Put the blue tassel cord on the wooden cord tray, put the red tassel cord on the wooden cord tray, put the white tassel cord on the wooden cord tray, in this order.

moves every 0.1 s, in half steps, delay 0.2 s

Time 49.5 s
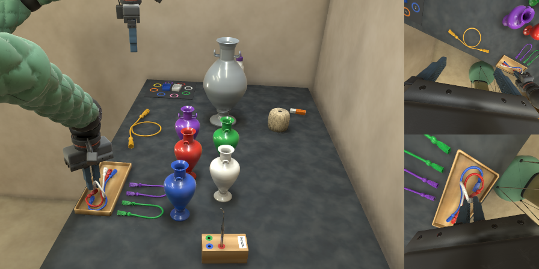C531 R432659442500600500420499440009e426531339 L448588536500600500517500401110e341561596

hold
hold
hold
R498496498502500500518
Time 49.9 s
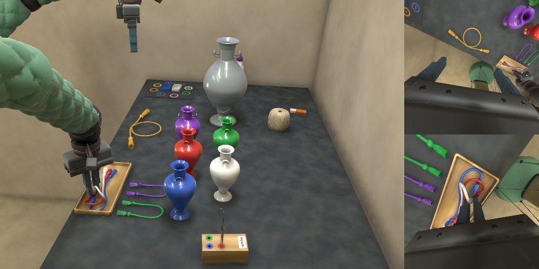C531 R432660442500600499420499440009e426531339 L448589536500600500517500401110e341561596

hold
hold
hold
R498494500
R498480498
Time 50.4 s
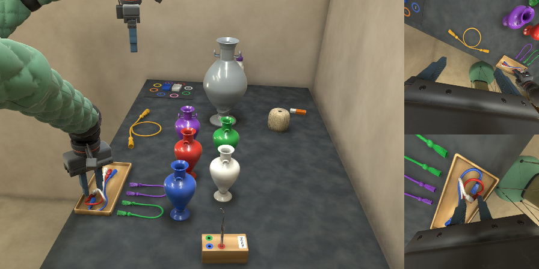C531 R432660442500600500420500440027e426531339 L448588536500600500517500401110e341561596

R500462500e492490497
R500436504e484482493
R495420514500500498540
R494410526500500500540
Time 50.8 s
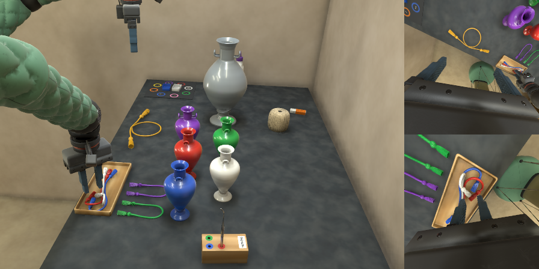C531 R432655442500600500420500440027e423528337 L448589536500600500517500401110e341561596

R496410538498500500540
R497410548500500500520e486480527
R495410552500500500500
R493410552
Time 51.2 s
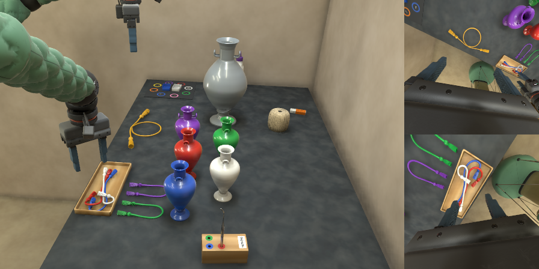C531 R431637449500600500420500440067e418522338 L448588536500600500517500401110e341561596

R493410552e490484535
R495428542e492486534
R496448530
R497472514
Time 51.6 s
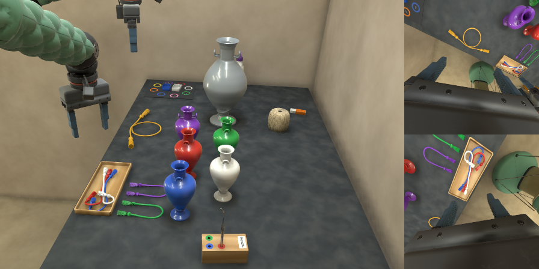C531 R431621459500600500420500440070e415518342 L448589536500600500517500401110e341561596

hold
hold
hold
hold
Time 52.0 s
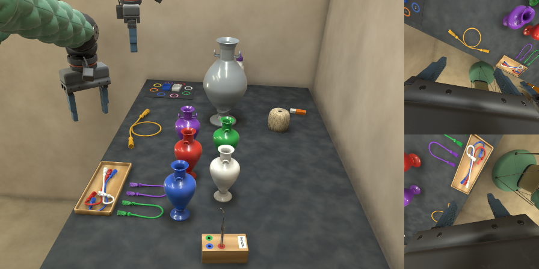C531 R430614463500600500420500440070e414516344 L448589536500600500517500401110e341561596

hold
hold
hold
hold
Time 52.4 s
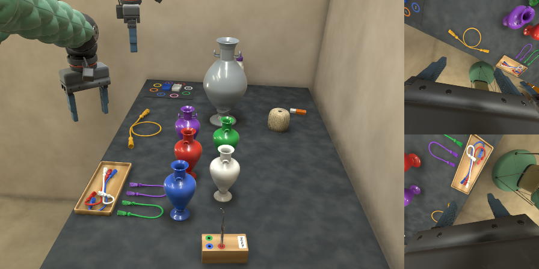C531 R430614463500600500420500440070e414516344 L448588536500600500517500401110e341561596

hold
hold
hold
hold
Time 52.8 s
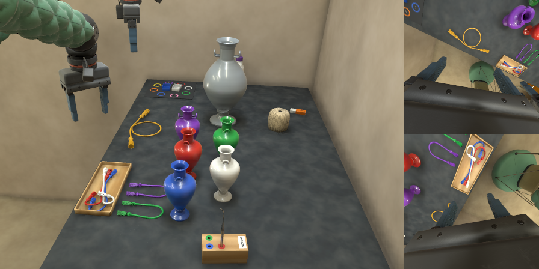C531 R430614463500600500420500440070e414516344 L448588536500600500517500401110e341561596

done
